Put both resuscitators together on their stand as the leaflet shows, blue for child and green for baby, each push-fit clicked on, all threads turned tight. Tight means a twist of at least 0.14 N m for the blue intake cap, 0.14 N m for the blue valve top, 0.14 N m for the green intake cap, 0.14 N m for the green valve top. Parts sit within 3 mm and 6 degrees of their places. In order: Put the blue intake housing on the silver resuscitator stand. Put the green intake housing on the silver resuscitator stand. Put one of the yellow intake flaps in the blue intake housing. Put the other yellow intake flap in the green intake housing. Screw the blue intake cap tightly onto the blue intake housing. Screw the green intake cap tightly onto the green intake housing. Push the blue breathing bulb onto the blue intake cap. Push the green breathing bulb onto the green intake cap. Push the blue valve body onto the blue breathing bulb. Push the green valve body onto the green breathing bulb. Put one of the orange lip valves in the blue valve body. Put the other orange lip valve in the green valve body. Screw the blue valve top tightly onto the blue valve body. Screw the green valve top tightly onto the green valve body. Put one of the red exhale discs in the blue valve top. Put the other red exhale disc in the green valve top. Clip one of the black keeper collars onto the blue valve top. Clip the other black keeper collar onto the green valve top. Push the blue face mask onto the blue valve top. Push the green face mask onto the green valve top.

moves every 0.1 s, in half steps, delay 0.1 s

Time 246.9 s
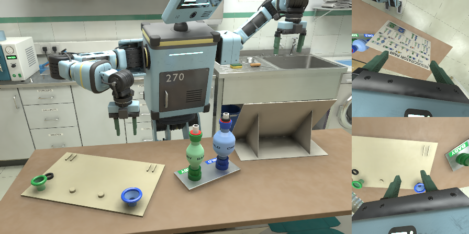C526 R444628472500600499600500508053e378570517 L622563541500600500595500531110e627519617

R379538487
R378542490
R380540489
R382540488
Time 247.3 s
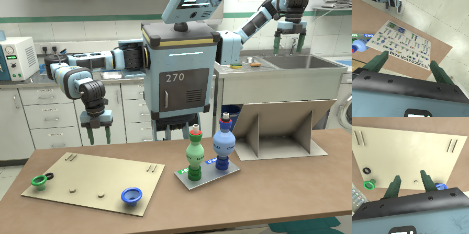C526 R418637470501600499600499508053e369574531 L622562541500600499595500531110e626519617

R382542488
R380546489
R383548490
R387554490
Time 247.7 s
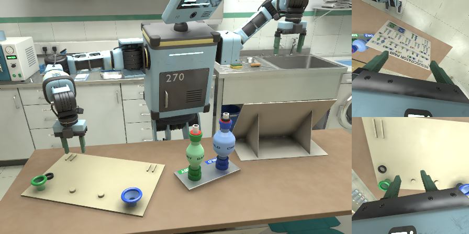C526 R392646468501600499600499508053e366575539 L622562541500600499595500531110e626519617

R394558491
R413560492
R432558494
R457550495
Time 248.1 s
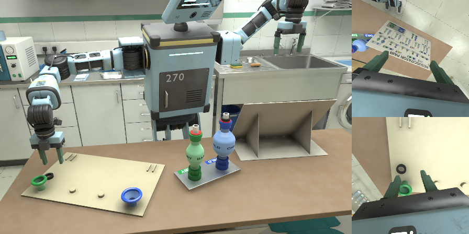C526 R373657466501600499600499508053e366576539 L622562541500600499595500531110e626519617

R478538496
R491524500
R498512501
R500506500
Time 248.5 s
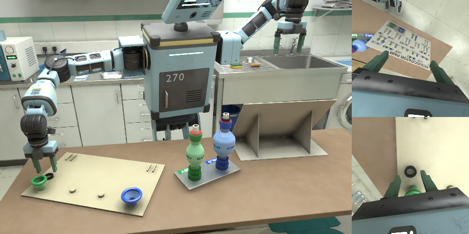C526 R367666466500600499600500508053e368577535 L622562541500600499595500531110e626519617

hold
hold
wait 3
R502498499
hold
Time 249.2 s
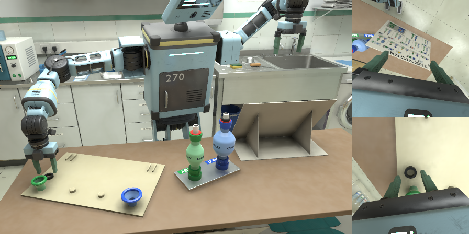C526 R367667466500600499600500508053e368577535 L622562541500600499595500531110e626519617

hold
hold
R498512501502500499500
R498524501
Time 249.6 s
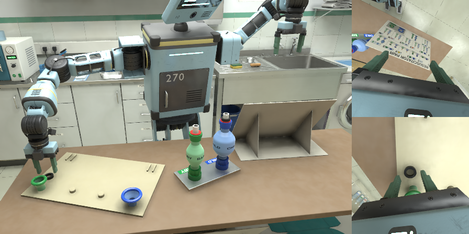C526 R367667466500600500600500508053e368577534 L622562541500600499595500531110e626519617

R498528501
R500522500
R500514500
R500508500
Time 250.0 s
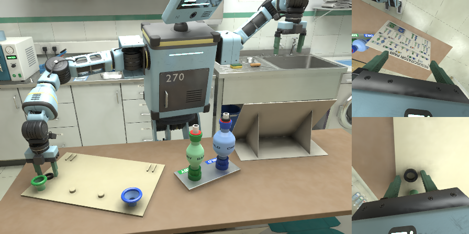C526 R367672466501600500600499508053e369578532 L622562541500600500595500531110e626519617

hold
hold
hold
R500500500500500500460
R500500500500500500460
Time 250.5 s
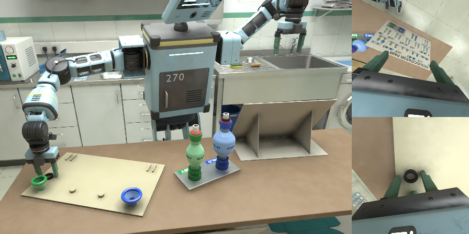C526 R366672466501600500600499508050e369579532 L622562541500600499595500531110e626519617

R500500500500500500460
R500500500500500500490
R500500500500500500490
R500500500500500500490
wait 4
R506478499
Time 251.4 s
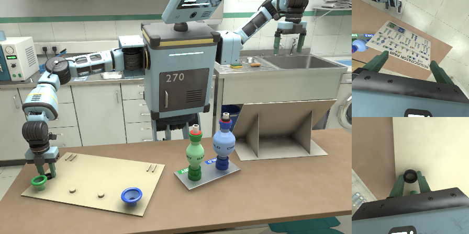C526 R366672466500600500600500508034e369579532 L622562541500600499595500531110e626519617

R516460501
R547462501
R579476501
R603488500
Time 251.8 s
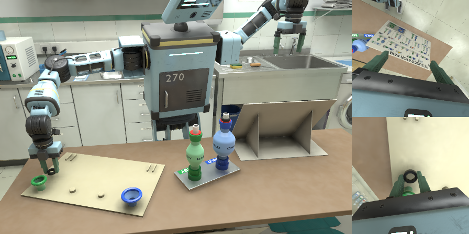C526 R376665466500600500600500508034e368577535 L622562541500600499595500531110e626519617

R614496499
R621496499
R621492499
R619486500
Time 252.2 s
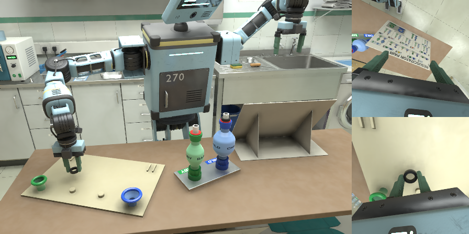C526 R398664465500600500600500508034e370578531 L622562541500600500595500531110e626519617

R616480500e529498452
R615470498
R615462498
R611458502
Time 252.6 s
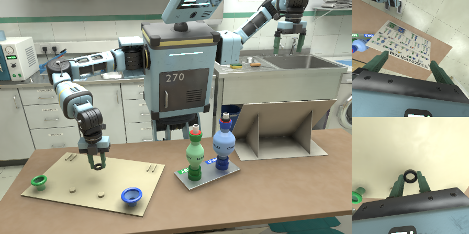C526 R426658465500600500600500508034e377578518 L622562541500600500595500531110e626519617

R610452500
R607446500e549486446
R605444499e555480445
R603438500
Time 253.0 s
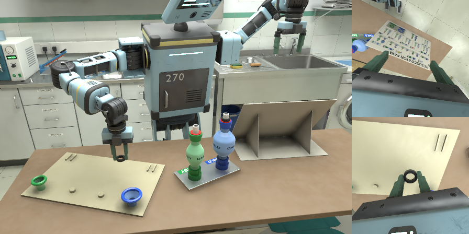C526 R450646465500600500600500508034e388575507 L622562541500600500595500531110e626519617

R598436500
R598432500
R596432499
R596428499e575464458
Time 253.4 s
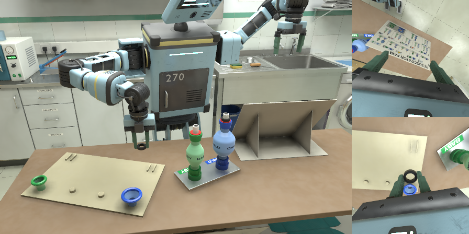C526 R469634464500600500600500508034e398572499 L622562541500600500595500531110e626519617

R594430500e578460463
R597428500
R598428500
R598436500
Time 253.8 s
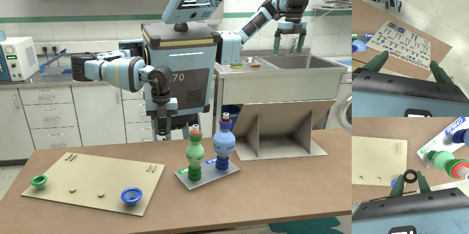C526 R492616464500600500600500508034e419562489 L622562541500600499595500531110e626519617

R598440500
R596458499
R587478499e585482495
R563502500
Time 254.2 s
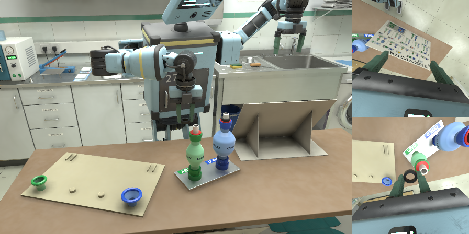C526 R512607464500600500600500508034e439558486 L622562541500600500595500531110e626519617

R538516499
R516522501
R504512500
hold
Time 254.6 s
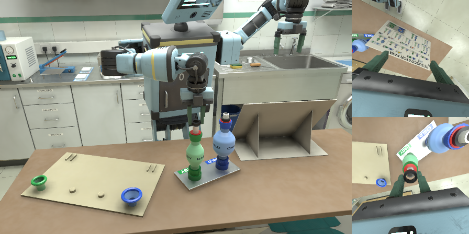C526 R518610463501600500600499508034e444559486 L622562541500600500595500531110e626519617

hold
hold
R500504500
R498508501
R498510501
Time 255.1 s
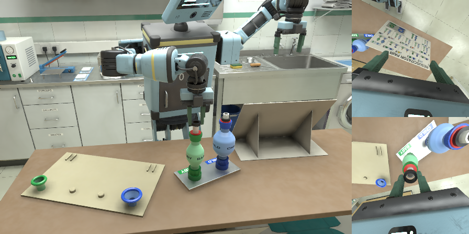C526 R517611464501600500600499508034e444559486 L622562541500600499595500531110e626519617

R500510500
R500510500
R500512500
R500510500
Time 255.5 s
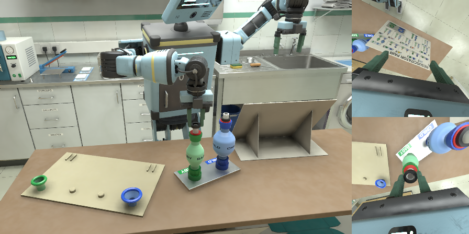C526 R517613464500600500600500508034e443560486 L622562541500600499595500531110e626519617

R500510500
R500510500
R500510500
R500510500
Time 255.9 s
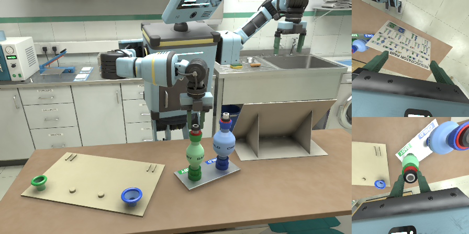C526 R517615464501600500600499508034e443561485 L622562541500600499595500531110e626519617

R500510500
R500512500
R500510500
R500508500
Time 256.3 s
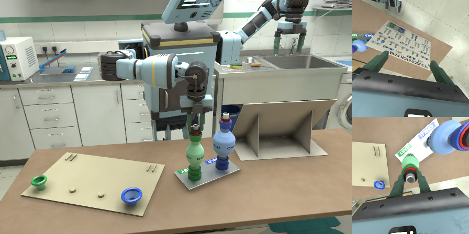C526 R517618464500600500600500508034e443563485 L622562541500600499595500531110e626519617

R500506500
hold
hold
R500512500
R500520500
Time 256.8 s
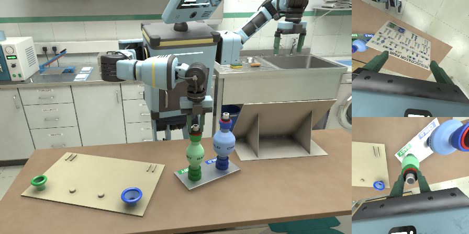C526 R517618464501600500600499508034e443563485 L622562541500600499595500531110e626519617

R498528501
R497534499
R497534499
hold
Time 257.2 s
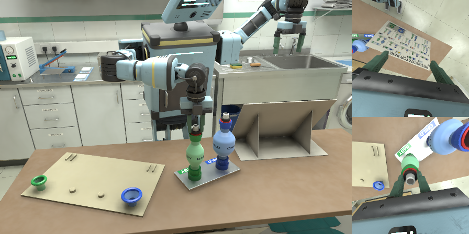C526 R518618464501600499600499508034e443564485 L622563542500600499595500531110e626519617

hold
R497532499
R497524499
R498514501
R498506501e500494500
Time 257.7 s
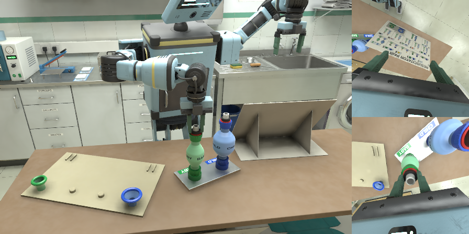C526 R518618464501600499600499508034e443564485 L622563541500600500595500531110e626519617

R498502501
R498502501
hold
hold
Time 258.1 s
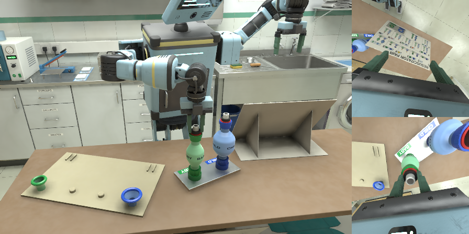C526 R517618464501600499600499508034e443563485 L622562541500600499595500531110e626519617

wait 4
R498504501
hold
hold
R499504498501500502516
hold
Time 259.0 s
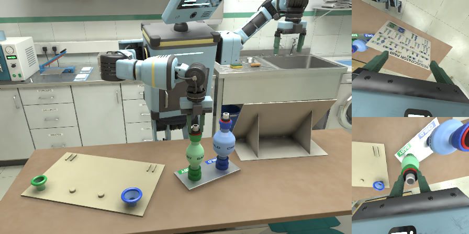C526 R517618464501600499600499508034e443563485 L622562541500600499595500531110e626519617

hold
hold
hold
hold
hold
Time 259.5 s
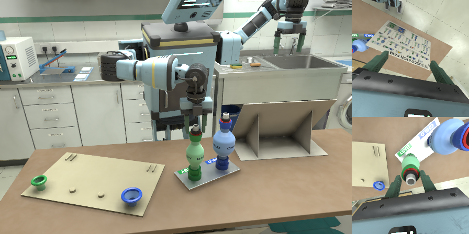C526 R517619463500600500600500508050e443563485 L622562541500600499595500531110e626519617

hold
hold
R501500502
hold
R500500500
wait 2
R500476500
R497452499
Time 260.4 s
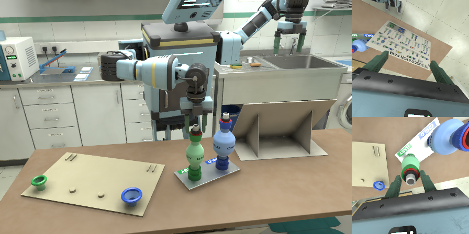C526 R517618464500600500600500508050e443562485 L622562541500600499595500531110e626519617

R486440489
R466446477
R435472459
R410500442500500500540e436502506
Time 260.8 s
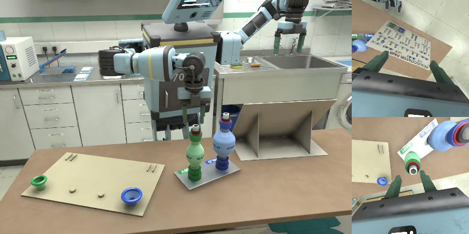C526 R512606460500600500600500508050e438558486 L622562541500600499595500531110e626519617

R398532435500500500540e431516506
R398552435500500500540e434526507
R402572440501500502526
R408576441
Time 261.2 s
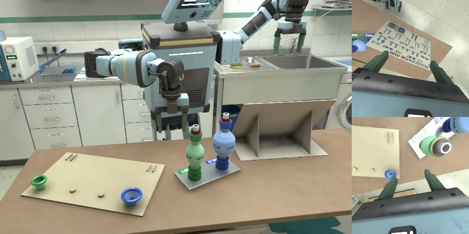C526 R491614447501600500600499508087e424563488 L622563541500600500595500531110e626519617

R411584444
R415590447
R422594452e476540505
R428596456e487538505
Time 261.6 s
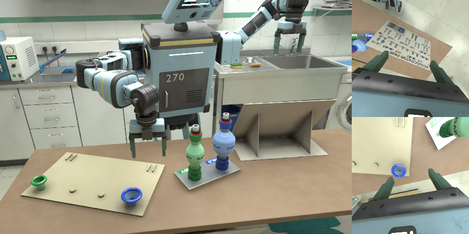C526 R471633435500600500600500508091e417573489 L622562541500600499595500531110e626519617

R442594464e495540503
R460584473e503538501
R477570485
R489548492
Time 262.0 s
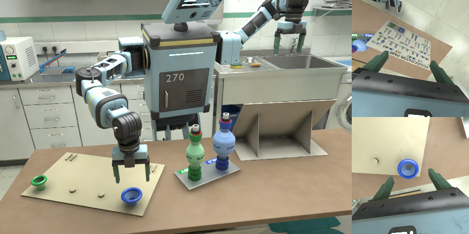C526 R460652429500600500600500508091e417581489 L622563541500600500595500531110e626519617

R496526497
R500514500
hold
hold
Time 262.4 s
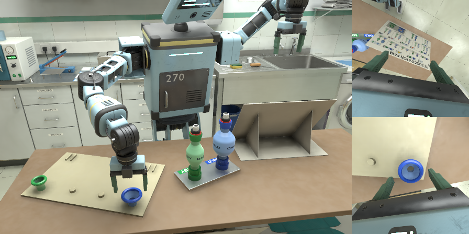C526 R459657428500600500600500508091e417583489 L622562541500600499595500531110e626519617

hold
R501516502
R501530502
R501536502
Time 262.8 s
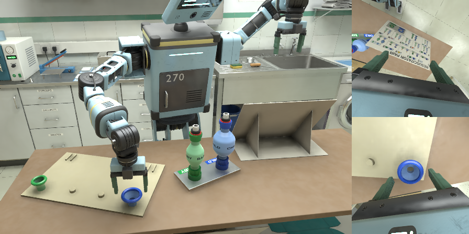C526 R459661428500600500600500508091e418585489 L622562541500600499595500531110e626519617

R502528499
R500518500
R500508500
R500502500
